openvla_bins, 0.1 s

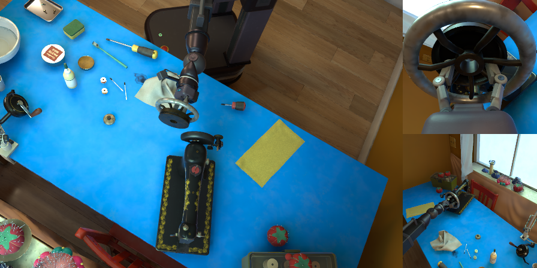R -74 -52 1116, -27 89 -36, -60 14 79, 44. Camera 1250, 14 -38 -92

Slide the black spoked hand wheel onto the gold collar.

147 125 131 128 119 118 127
